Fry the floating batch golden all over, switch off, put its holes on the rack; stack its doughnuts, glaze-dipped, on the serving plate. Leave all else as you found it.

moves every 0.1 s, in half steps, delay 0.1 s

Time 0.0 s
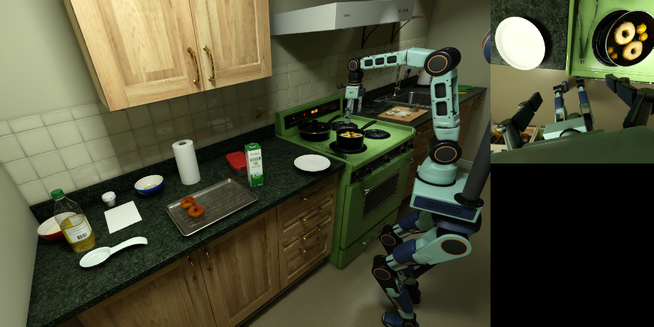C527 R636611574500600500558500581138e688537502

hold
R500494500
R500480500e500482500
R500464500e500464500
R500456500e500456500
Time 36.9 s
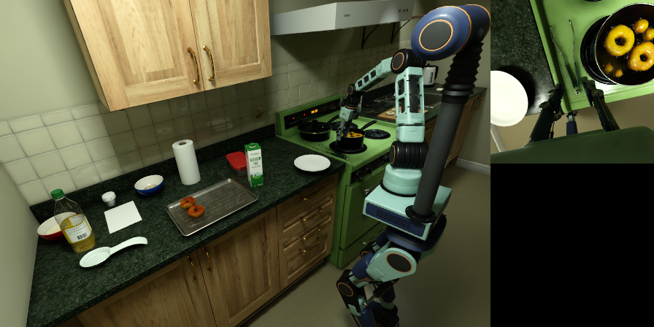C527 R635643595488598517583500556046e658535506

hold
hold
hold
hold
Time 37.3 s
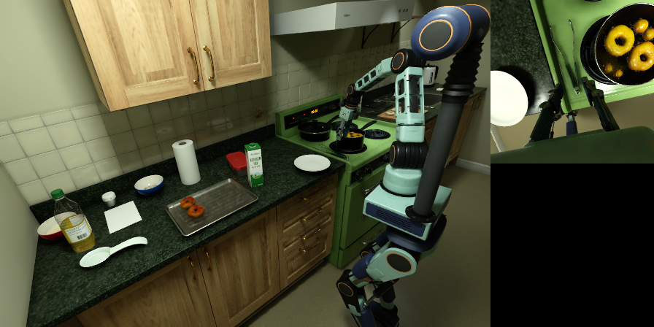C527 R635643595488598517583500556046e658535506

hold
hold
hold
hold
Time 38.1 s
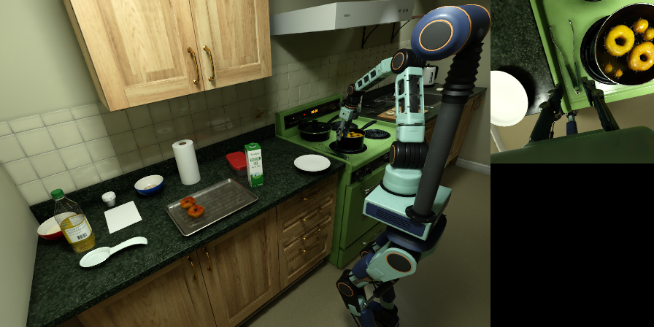C527 R635643595488598517583500556046e658535506

hold
hold
hold
hold
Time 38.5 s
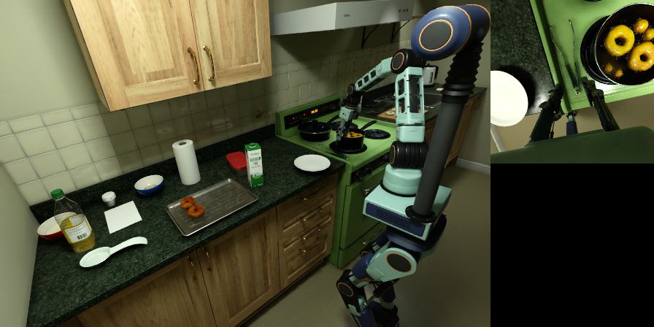C527 R635643595488598517583500556046e658535506

hold
hold
hold
hold
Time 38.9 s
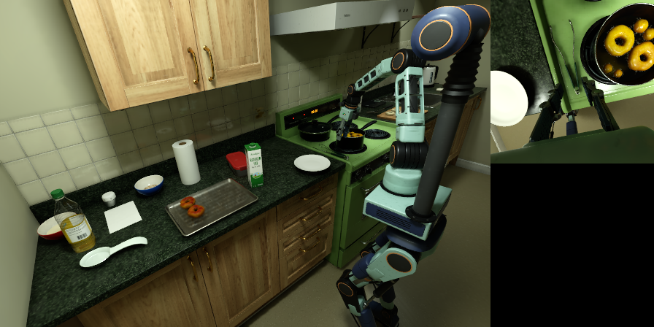C527 R635643595488598517583500556046e658535506

hold
hold
hold
hold
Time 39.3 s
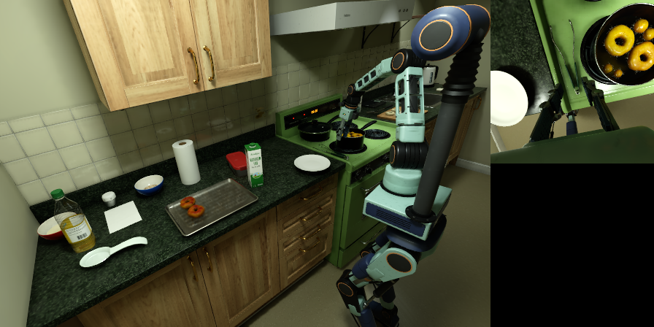C527 R635643595488598517583500556046e658535506

hold
hold
hold
hold
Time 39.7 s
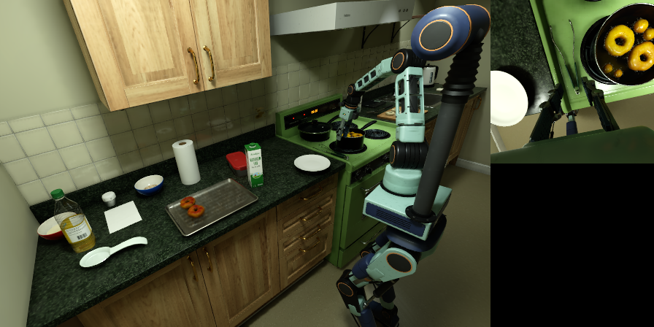C527 R635643595488598517583500556046e658535506

hold
hold
hold
hold
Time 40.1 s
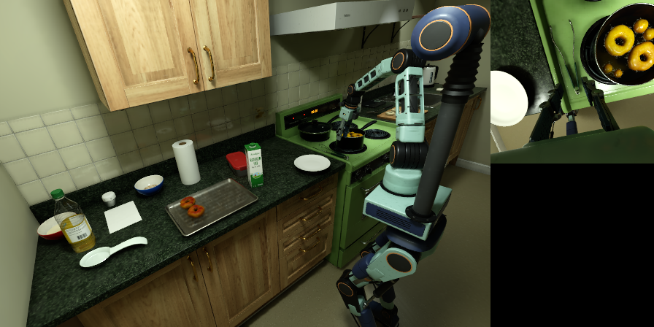C527 R635643595488598517583500556046e658535506

hold
hold
hold
hold
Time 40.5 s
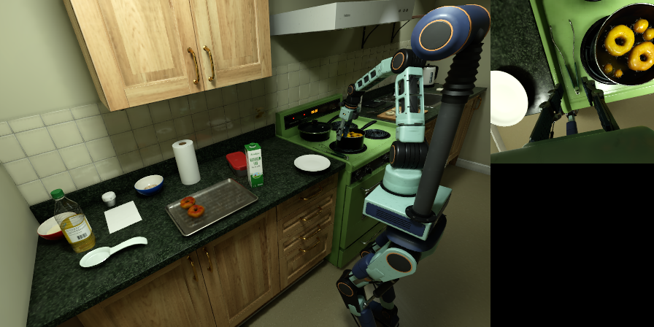C527 R635643595488598517583500556046e658535506

hold
hold
hold
hold
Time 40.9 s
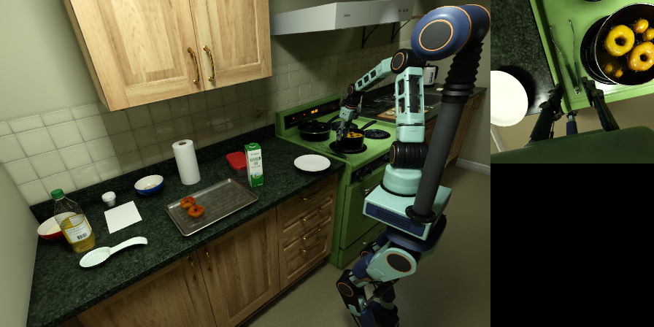C527 R635643595488598517583500556046e658535506

hold
hold
hold
hold
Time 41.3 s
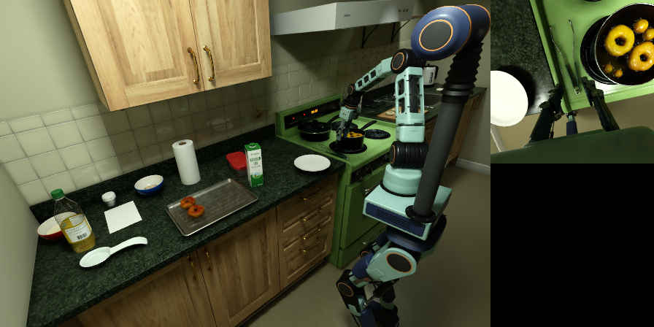C527 R635643595488598517583500556046e658535506

hold
hold
hold
hold
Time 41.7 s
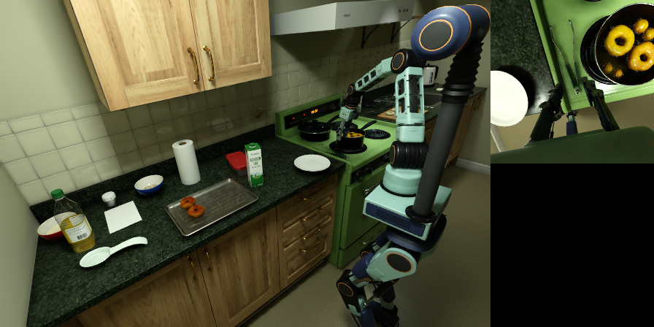C527 R635643595488598517583500556046e658535506

hold
hold
hold
hold
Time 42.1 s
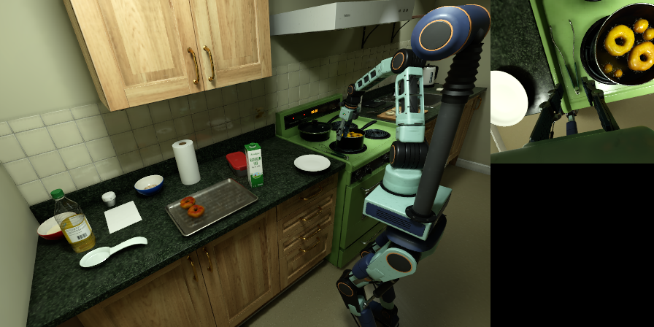C527 R635643595488598517583500556046e658535506

hold
hold
hold
hold
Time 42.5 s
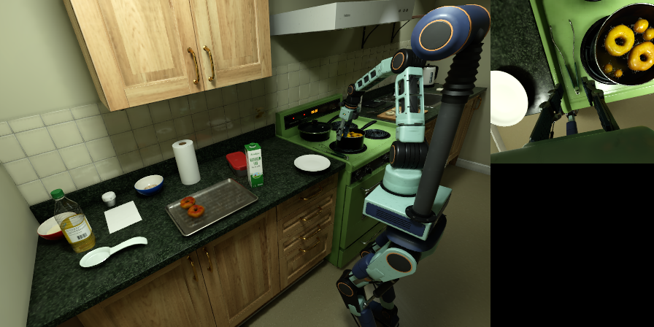C527 R635643595488598517583500556046e658535506

hold
hold
hold
hold
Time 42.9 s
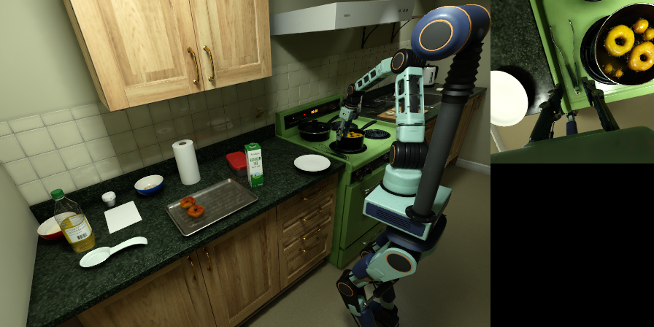C527 R635643595488598517583500556046e658535506

hold
hold
hold
hold
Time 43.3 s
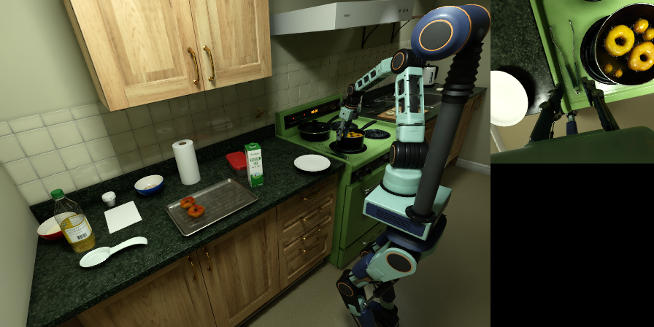C527 R635643595488598517583500556046e658535506

hold
hold
hold
hold
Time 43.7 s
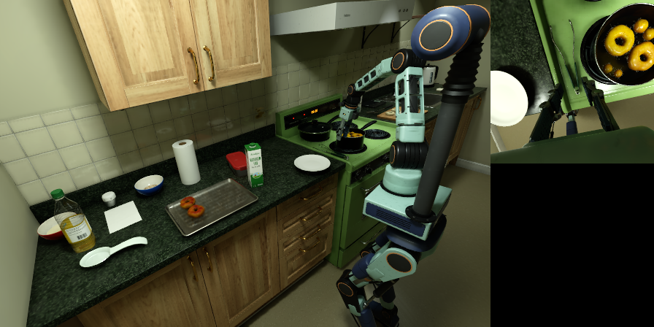C527 R635643595488598517583500556046e658535506

hold
hold
hold
hold
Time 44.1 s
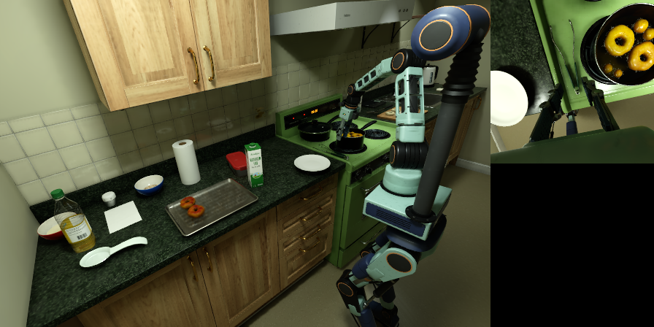C527 R635643595488598517583500556046e658535506

hold
hold
hold
hold
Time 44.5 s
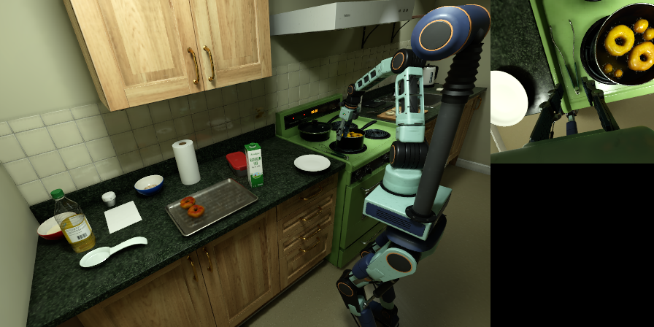C527 R635643595488598517583500556046e658535506

hold
hold
hold
hold
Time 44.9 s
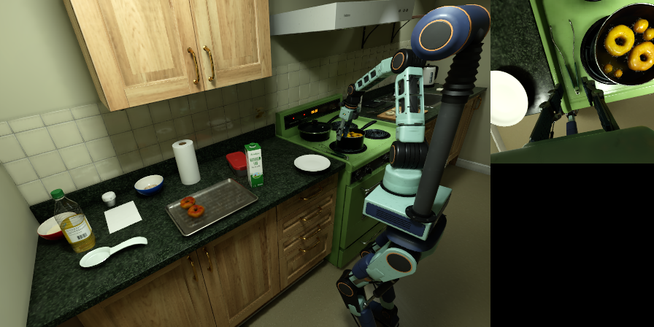C527 R635643595488598517583500556046e658535506

hold
hold
hold
hold
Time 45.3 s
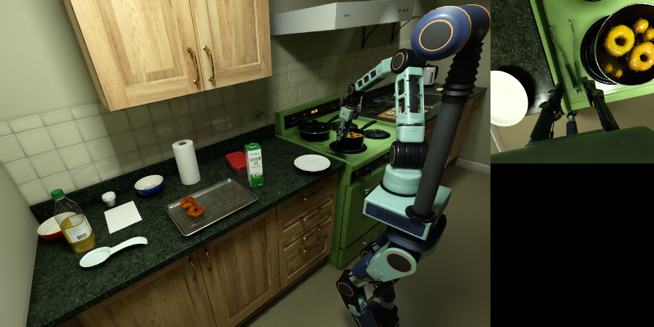C527 R635643595488598517583500556046e658535506

hold
hold
hold
hold
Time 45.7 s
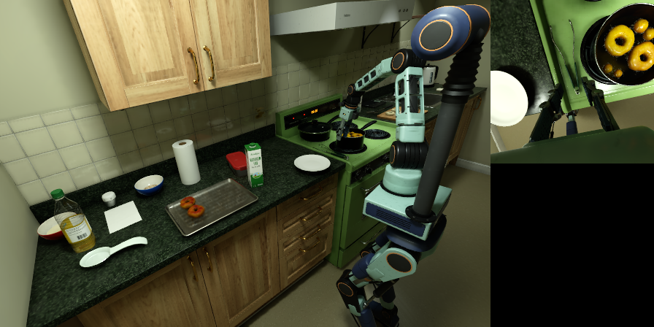C527 R635643595488598517583500556046e658535506

hold
hold
hold
hold
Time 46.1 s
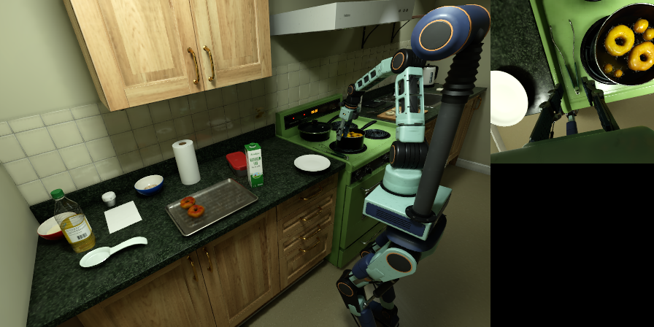C527 R635643595488598517583500556046e658535506

hold
hold
hold
hold
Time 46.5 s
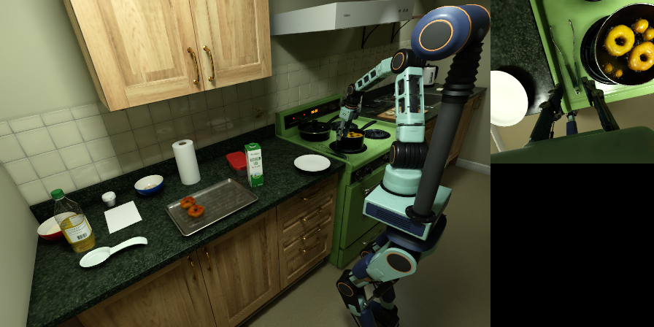C527 R635643595488598517583500556046e658535506

hold
hold
hold
hold
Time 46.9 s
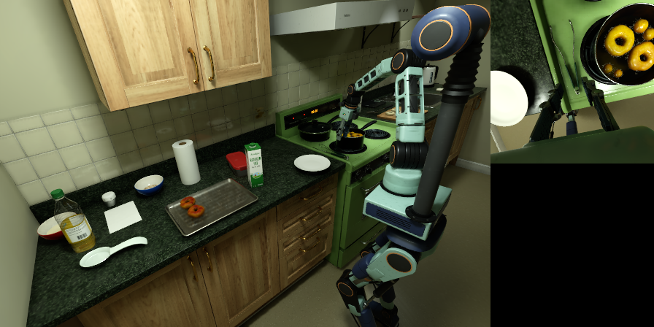C527 R635643595488598517583500556046e658535506

hold
hold
hold
hold
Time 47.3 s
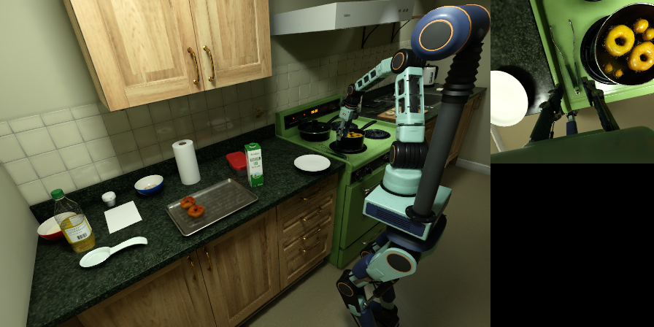C527 R635643595488598517583500556046e658535506

hold
hold
hold
hold
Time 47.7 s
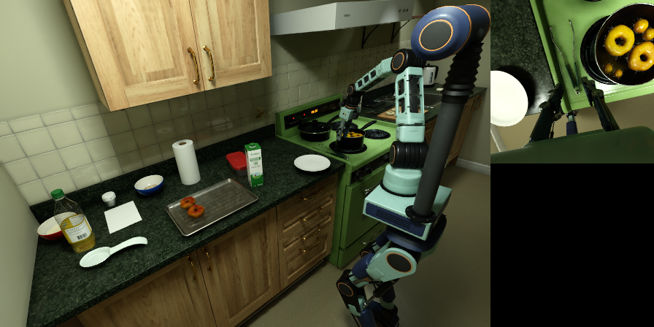C527 R635643595488598517583500556046e658535506

hold
hold
hold
hold
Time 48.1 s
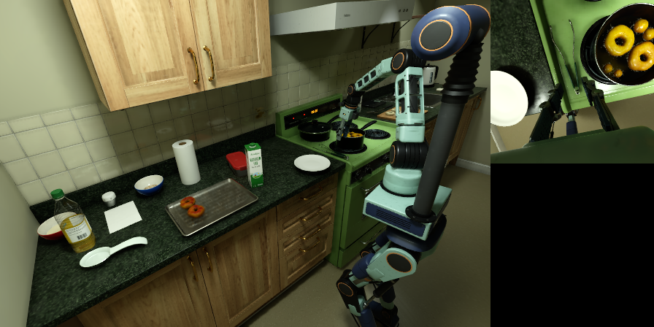C527 R635643595488598517583500556046e658535506

hold
hold
hold
hold
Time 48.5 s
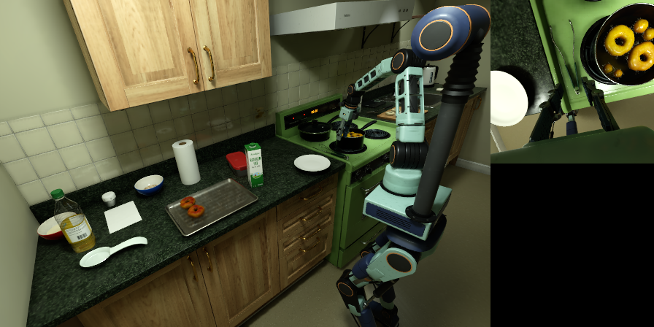C527 R635643595488598517583500556046e658535506

hold
hold
hold
hold
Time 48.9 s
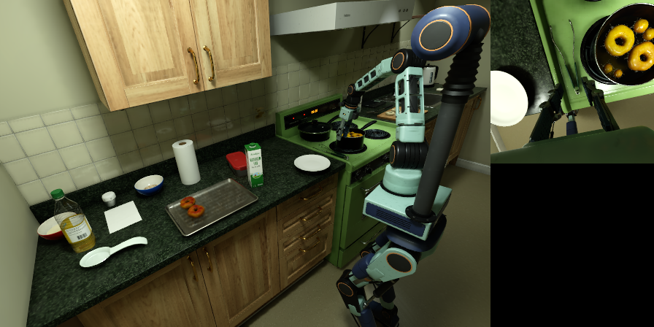C527 R635643595488598517583500556046e658535506

hold
hold
hold
hold
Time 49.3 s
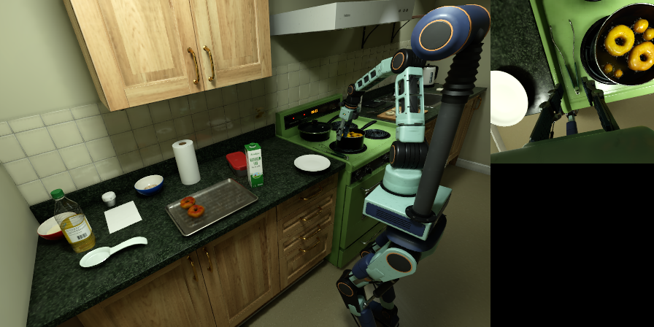C527 R635643595488598517583500556046e658535506

hold
hold
hold
hold
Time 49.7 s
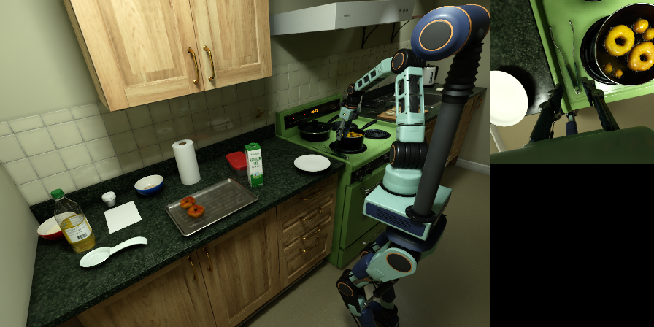C527 R635643595488598517583500556046e658535506

hold
hold
hold
hold
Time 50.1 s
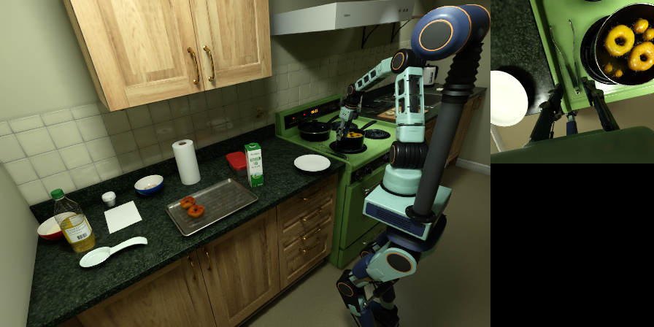C527 R635643595488598517583500556046e658535506

hold
hold
hold
hold
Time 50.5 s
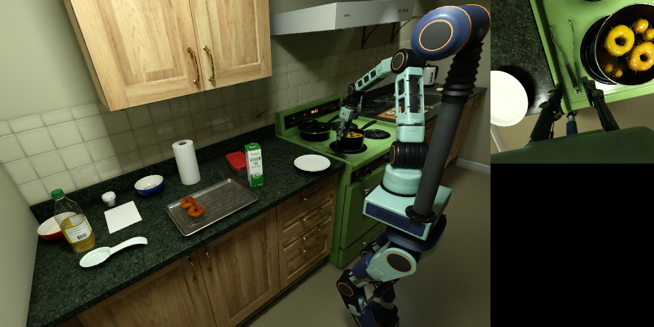C527 R635643595488598517583500556046e658535506

hold
hold
hold
hold
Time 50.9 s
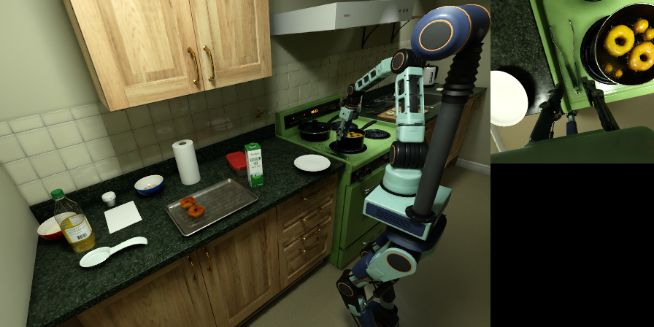C527 R635643595488598517583500556046e658535506

hold
hold
hold
hold
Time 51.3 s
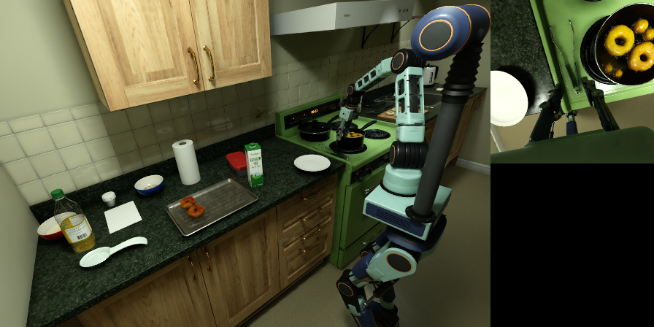C527 R635643595488598517583500556046e658535506

hold
hold
hold
hold
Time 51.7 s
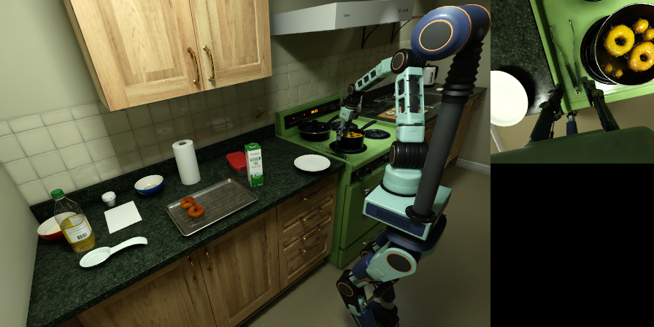C527 R635643595488598517583500556046e658535506

hold
hold
hold
hold
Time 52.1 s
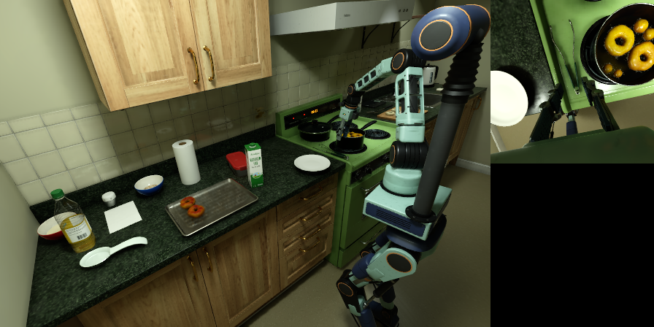C527 R635643595488598517583500556046e658535506

hold
hold
hold
hold
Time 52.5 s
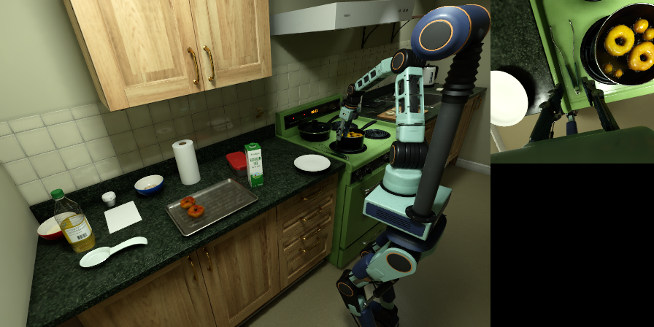C527 R635643595488598517583500556046e658535506

hold
hold
hold
hold
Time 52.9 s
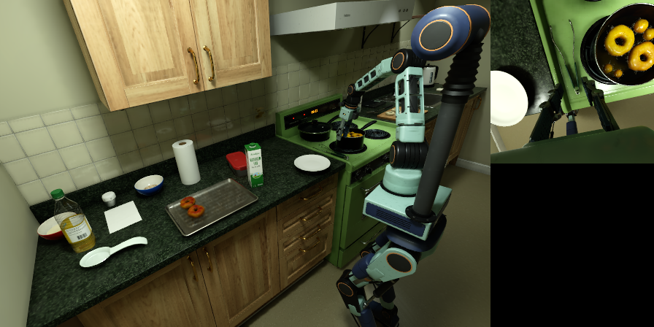C527 R635643595488598517583500556046e658535506

hold
hold
hold
hold
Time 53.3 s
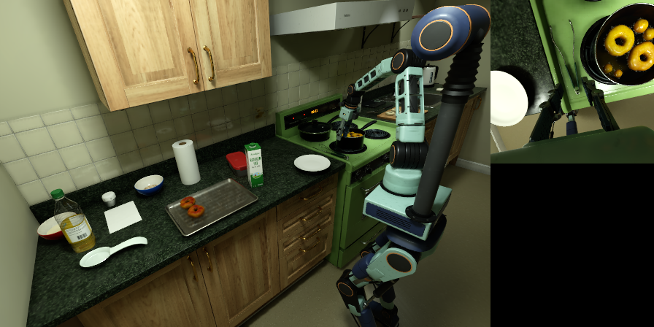C527 R635643595488598517583500556046e658535506

hold
hold
hold
hold
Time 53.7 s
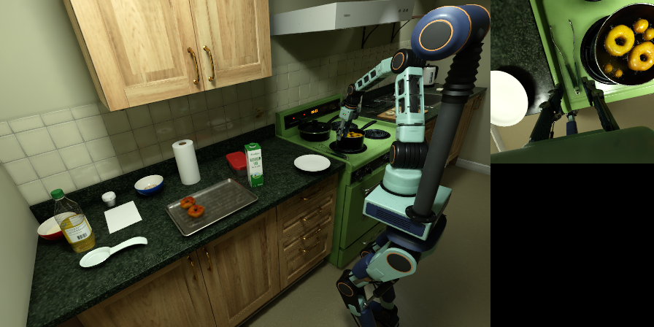C527 R635643595488598517583500556046e658535506

hold
hold
hold
hold
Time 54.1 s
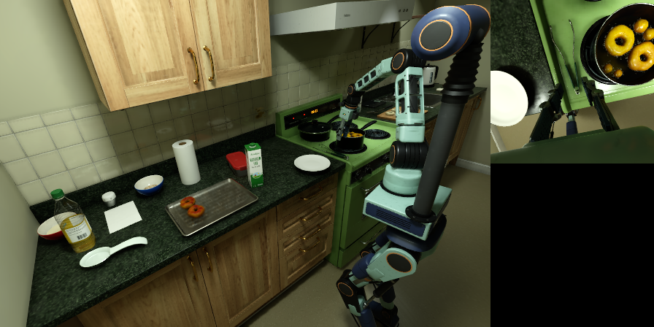C527 R635643595488598517583500556046e658535506

hold
hold
hold
hold
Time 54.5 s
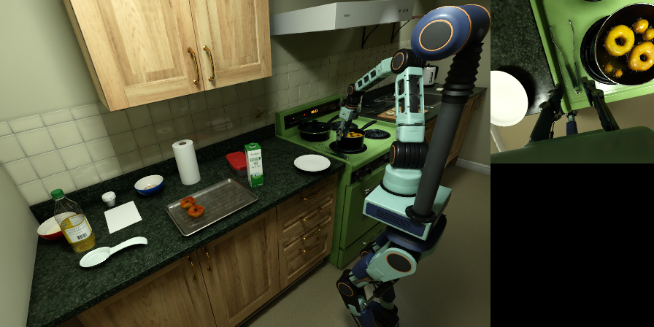C527 R635643595488598517583500556046e658535506

hold
hold
hold
hold
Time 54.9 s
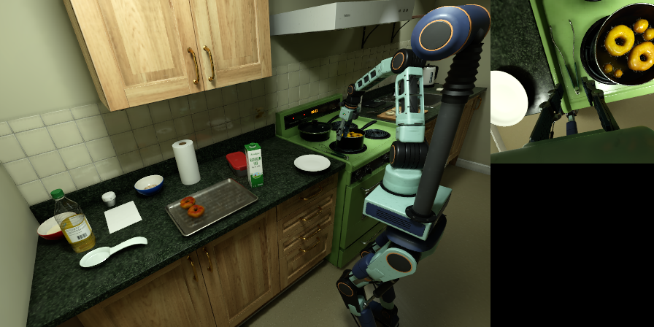C527 R635643595488598517583500556046e658535506

hold
hold
hold
hold
